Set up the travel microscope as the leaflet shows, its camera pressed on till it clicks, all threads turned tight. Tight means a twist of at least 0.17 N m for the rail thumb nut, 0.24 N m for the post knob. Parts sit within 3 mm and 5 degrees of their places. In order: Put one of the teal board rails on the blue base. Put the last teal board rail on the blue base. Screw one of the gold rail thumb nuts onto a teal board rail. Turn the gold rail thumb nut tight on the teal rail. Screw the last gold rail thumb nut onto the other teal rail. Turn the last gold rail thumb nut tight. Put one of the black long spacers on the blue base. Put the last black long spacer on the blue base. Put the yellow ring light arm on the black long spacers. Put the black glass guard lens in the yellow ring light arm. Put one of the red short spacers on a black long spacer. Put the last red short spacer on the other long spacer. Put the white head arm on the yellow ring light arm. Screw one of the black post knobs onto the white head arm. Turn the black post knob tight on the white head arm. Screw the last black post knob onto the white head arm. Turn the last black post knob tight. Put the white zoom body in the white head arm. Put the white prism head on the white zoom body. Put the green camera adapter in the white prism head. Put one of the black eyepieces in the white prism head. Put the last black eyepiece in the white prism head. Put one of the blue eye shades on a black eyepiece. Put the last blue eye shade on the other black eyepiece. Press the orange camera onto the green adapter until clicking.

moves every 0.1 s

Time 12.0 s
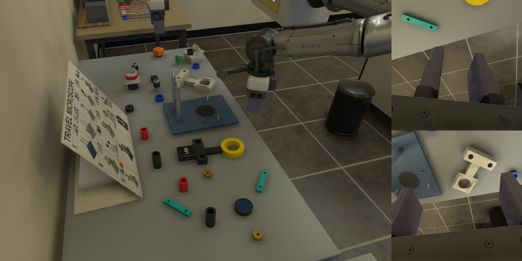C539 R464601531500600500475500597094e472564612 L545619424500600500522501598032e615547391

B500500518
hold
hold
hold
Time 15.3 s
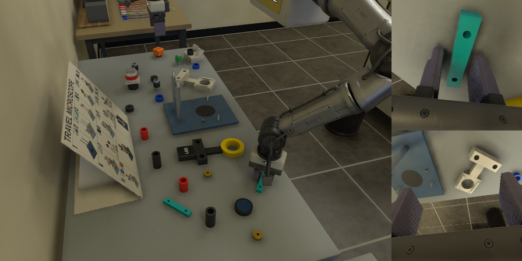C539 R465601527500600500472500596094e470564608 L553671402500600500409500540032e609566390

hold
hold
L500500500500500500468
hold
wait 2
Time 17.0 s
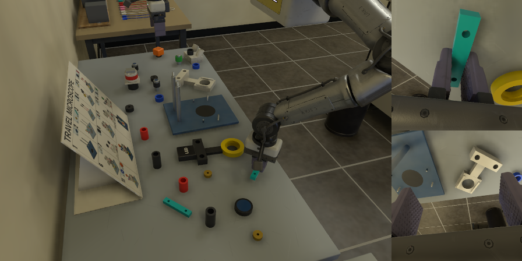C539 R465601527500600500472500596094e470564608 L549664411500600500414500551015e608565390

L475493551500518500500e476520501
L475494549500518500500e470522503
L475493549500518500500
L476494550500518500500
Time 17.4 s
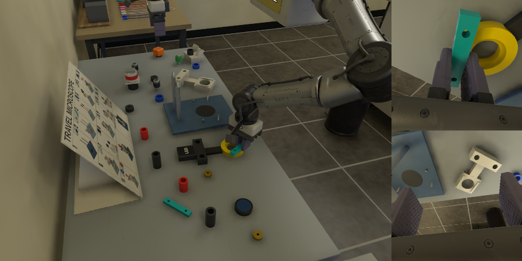C539 R465601527500600500472500596094e470564608 L538661432500600500430500571015e596575391

L475494551500518500500
L475493550500517500500
L475493549500517500500
L477493547500517500500e457521517
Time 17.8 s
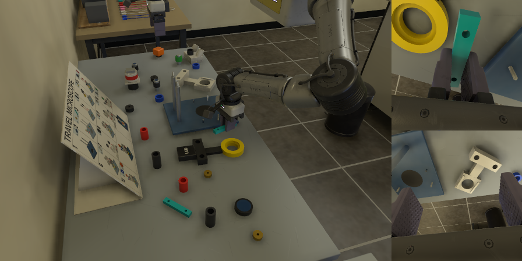C539 R465601527500600500472500596094e470564608 L529659451500600500448500585015e581586396

L479494544500516500500e457517518
L481496538500513500500
L485499531501511500500
L490503520501508500500
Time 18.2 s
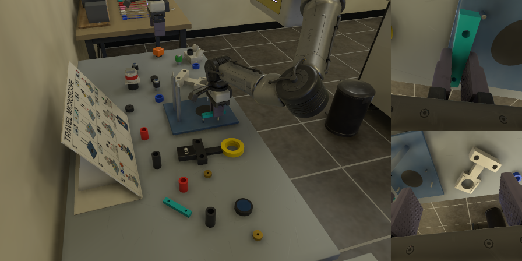C539 R465601527500600500472500596094e470564608 L519657469500600500469500595015e565593404

L495507511500505500500
L498506505
hold
hold
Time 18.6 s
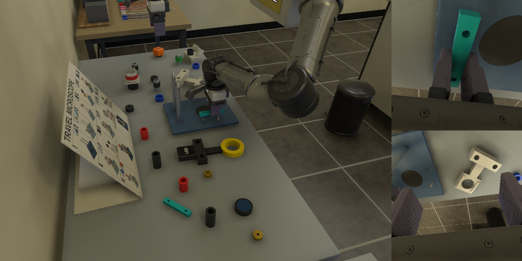C539 R465601527500600500472500596094e470564608 L518659473500600500473500596015e562595406

hold
L500503499
L499506499500501500500
hold
hold
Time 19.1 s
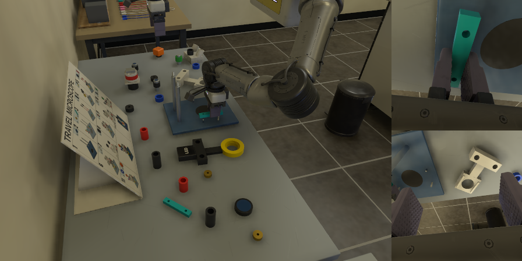C539 R465601527500600500472500596094e470564608 L518660472500600500474500597015e562596406

L500500500
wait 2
L500503500
L500507500
L500511500
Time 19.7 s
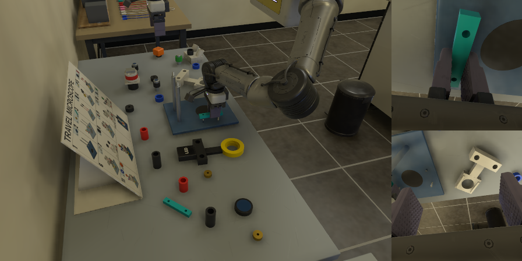C539 R465601527500600500472500596094e470564608 L518661472500600500474500597015e562596407

L500514500
L500514500
L500512500
L500507500
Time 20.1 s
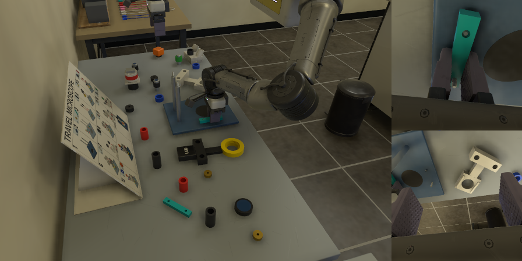C539 R465601527500600500472500596094e470564608 L518667472500600500474500597015e563599408

hold
hold
L500501500500500500512
hold
hold
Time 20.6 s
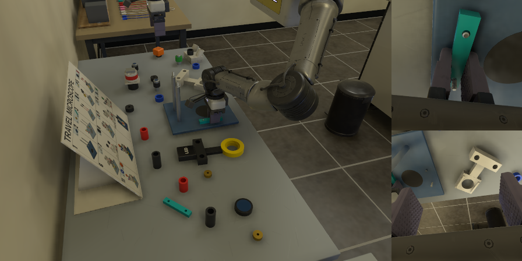C539 R465601527500600500472500596094e470564608 L518667472500600500474500597019e563599408

hold
hold
hold
L500493500
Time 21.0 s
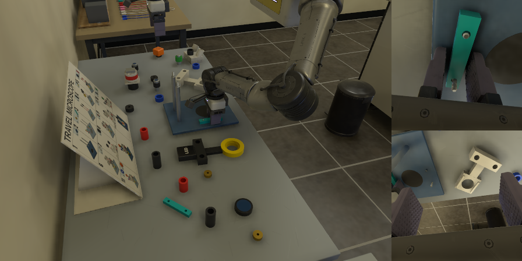C539 R465601527500600500472500596094e470564608 L518667472500600500474500597027e563599408

L500482500
L498472494500503500500
L495467485500507500500
L492472472500510499500e506472482
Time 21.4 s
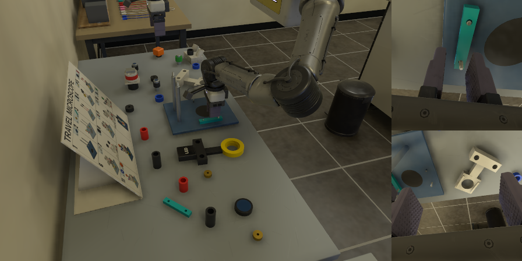C539 R465601527500600500472500596094e470564608 L517656469500600500481500598027e563594405

L489483459500511499500e512471481
L487494450500512500500e517475482
L486498447500511500500e518479485
L486500448500511500500
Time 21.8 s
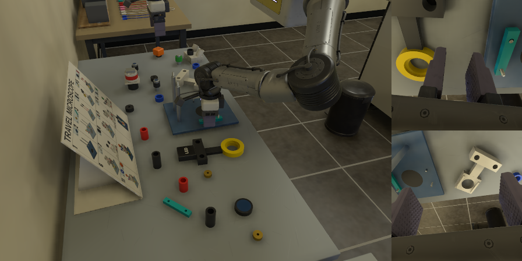C539 R465601527500600500472500596094e470564608 L511653448501600500497500600027e569583397

L485500448500511500500
L485500448500511500500
L486500448500511500500
L486500448499511501500
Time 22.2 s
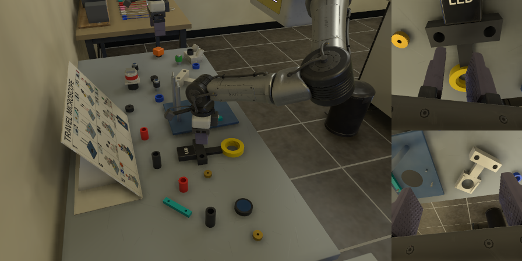C539 R465601527500600500472500596094e470564608 L506653426501600501513499599027e574577394

L485500448499511501500
L485500448500510500500
L486500448500510500500
L486500448500511500500e493495500
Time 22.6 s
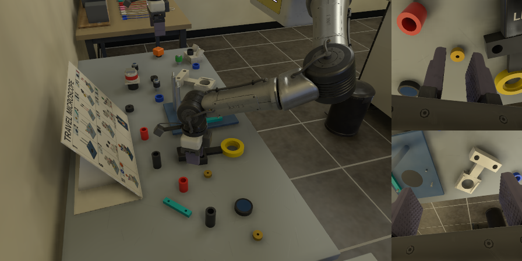C539 R465601527500600500472500596094e470564608 L500653404500600501528499596027e575575394

L486500448499511500500
L485501448499511501500
L485504449500512501500
L488512455500512500500
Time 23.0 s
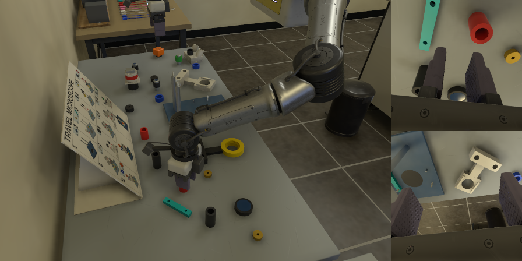C539 R465601527500600500472500596094e470564608 L494654382500600501543499590027e569576395

L490520464499512500500
L494524477499510500500
L497523489499507500500
L499517497499504500500
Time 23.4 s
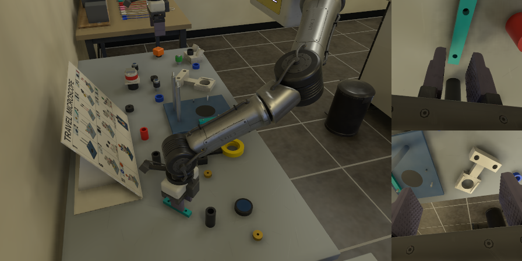C539 R465601527500600500472500596094e470564608 L492663373500600500554500584027e561581400

hold
hold
L500500500500500500500
L500500500
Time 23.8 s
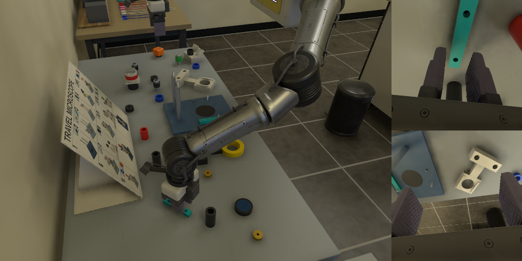C539 R465601527500600500472500596094e470564608 L492664373500600500555500584027e560583401

hold
L498504501500500500505
L497511502
L497517503
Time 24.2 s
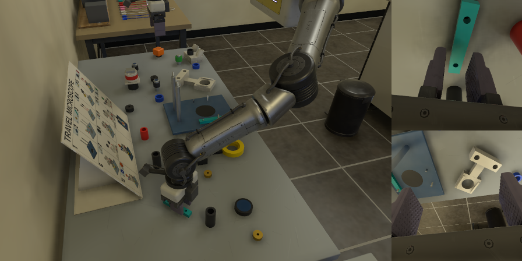C539 R465601527500600500472500596094e470564608 L491667374500600500555500584027e559584402

L498518503
L499513501
hold
hold
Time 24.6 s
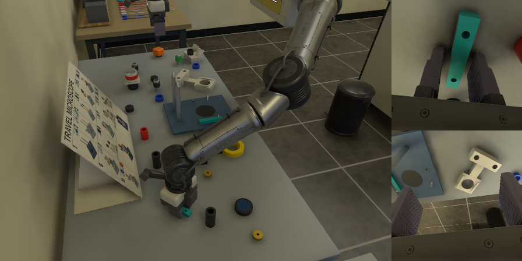C539 R465601527500600500472500596094e470564608 L490671374500600500555500584032e556587404

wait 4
L500500500500500500468
hold
hold
hold
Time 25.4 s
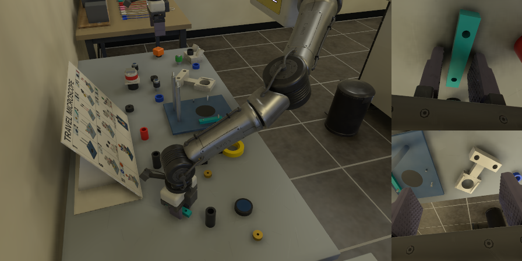C539 R465601527500600500472500596094e470564608 L490671374500600500555500584029e556587404

hold
hold
hold
hold
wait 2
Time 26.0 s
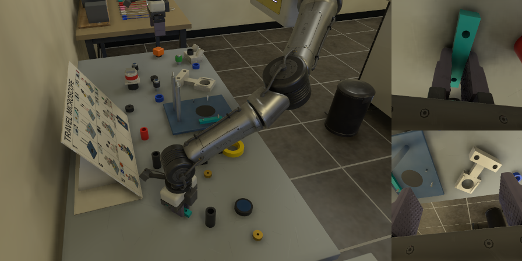C539 R465601527500600500472500596094e470564608 L490671374500600500555500584015e556587404

L501488501500499500500
L504475504500498500500e515481485
L512464512500496500500
L520461522501494500500
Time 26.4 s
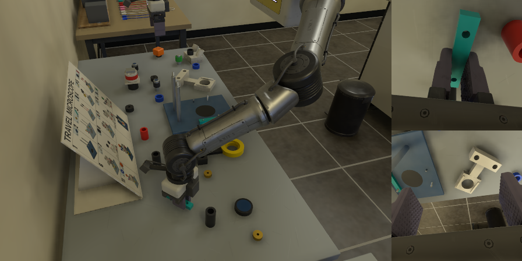C539 R465601527500600500472500596094e470564608 L492662376500600499552501585015e563581399

L526460529501492500500
L528460531501491500500
L526460532501491499500
L524462534501490499500
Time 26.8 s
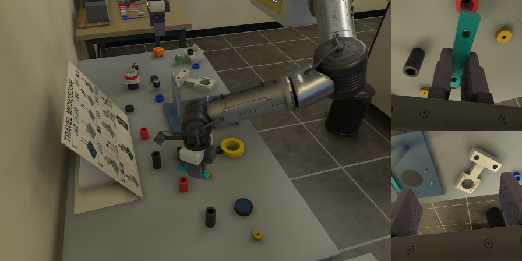C539 R465601527500600500472500596094e470564608 L503646389500600500542500591015e580570391

L521470541500490500500
L518479549500490500500
L512491554501490499500
L506500556501490499500e492502501
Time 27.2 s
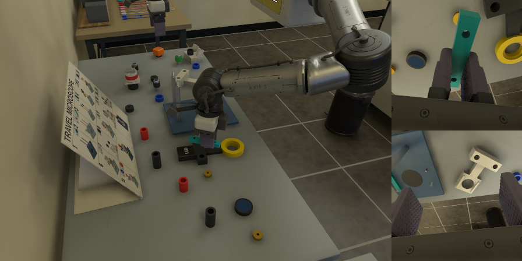C539 R465601527500600500472500596094e470564608 L510636405500600499530501596015e587566390

L501507557501490500500
L499510557500491500500
L499512557500491500500
L499512557500491500500
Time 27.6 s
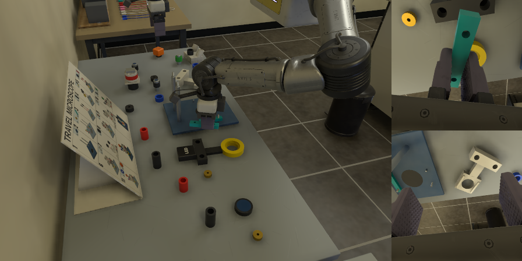C539 R465601527500600500472500596094e470564608 L510640432500600499514501599015e578571392

L499512556501491500500
L499511556501491500500
L499511556500491500500e467522518
L499512556500491500500e466524522
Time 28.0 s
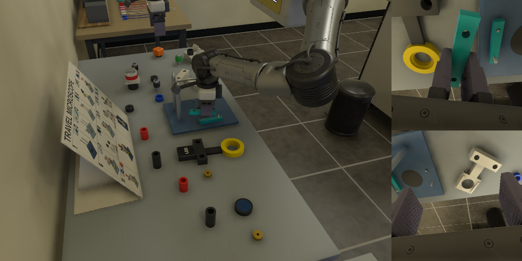C539 R465601527500600500472500596094e470564608 L510645455500600500501500600015e565581398

L499512556500491500500e466525525
L499512556501491500500
L499511556501492500500
L499511555500492500500
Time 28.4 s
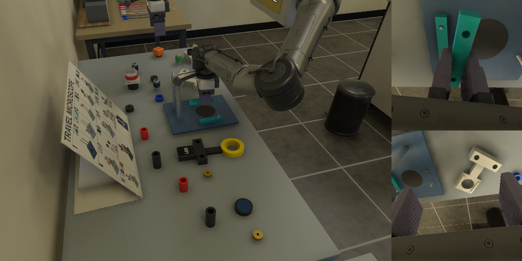C539 R465601527500600500472500596094e470564608 L509650479500600500489500599015e551592410

L499511553500492500500
L499511550500492500500
L499510542500493500500e480518533
L500510534500494500500e485514527
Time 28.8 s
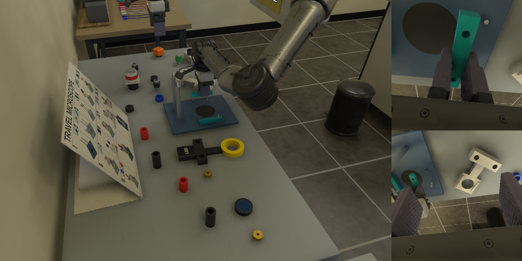C539 R465601527500600500472500596094e470564608 L509654498500600500478500598015e541602425

L500511521
L500511512501498500500
L500507505
hold
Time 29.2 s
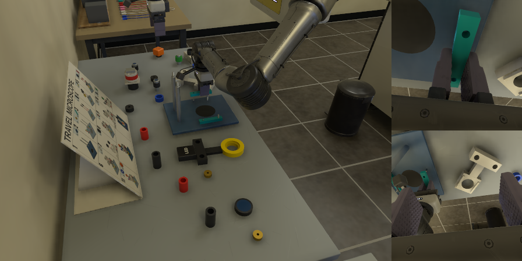C539 R465601527500600500472500596094e470564608 L509659506500600500474500596015e539606431

hold
hold
L500503500
L500507500499500500500
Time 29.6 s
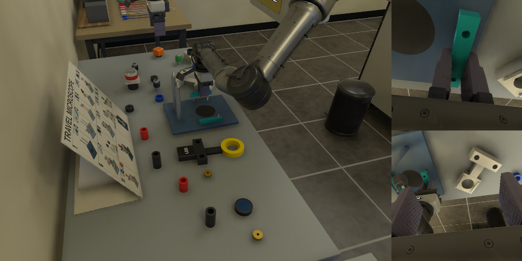C539 R465601527500600500472500596094e470564608 L508659506500600500474500596015e539606431

L500509500
L500509500
L500511500
L500513500
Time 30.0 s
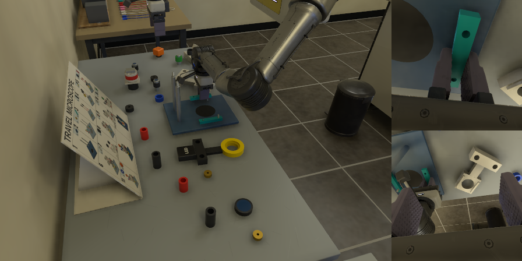C539 R465601527500600500472500596094e470564608 L508664506500600500474500596015e540608432

L500513500
L500510500
L500505500
hold
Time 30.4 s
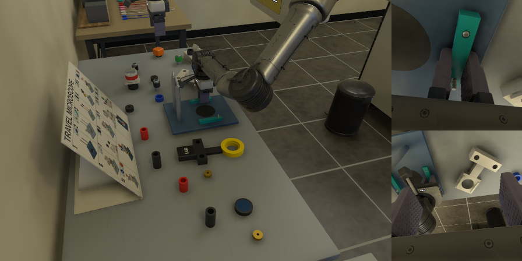C539 R465601527500600500472500596094e470564608 L508667506500600500474500596015e541609432

hold
L500500500500500500512
hold
hold
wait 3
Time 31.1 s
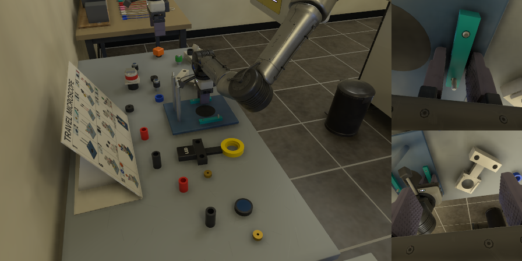C539 R465601527500600500472500596094e470564608 L508667506500600500474500596027e541609432

L500498500
L500488500
L500477498
L502469489e497484486
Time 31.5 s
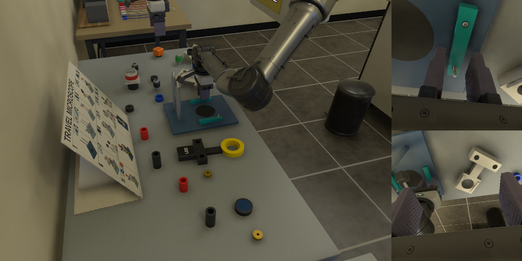C539 R465601527500600500472500596094e470564608 L509661506500600500474500596027e540608431

L505469477
L508480462
L510493452
L512501447
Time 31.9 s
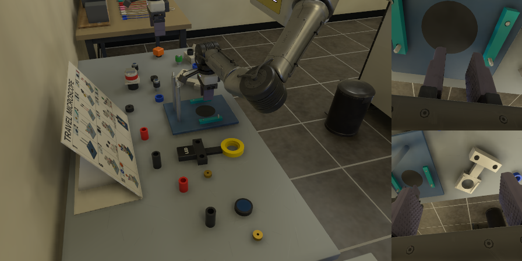C539 R465601527500600500472500596094e470564608 L512654489500600500474500596027e546600419

L512504447
L512504447e537478465
L512504447e537476468
L511504446
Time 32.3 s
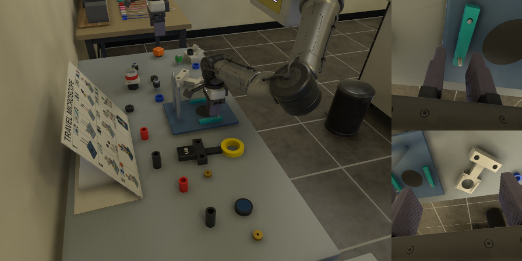C539 R465601527500600500472500596094e470564608 L517655467500600500474500596027e562592404

L512504446
L512504447
L511504447500499500500
L511504447
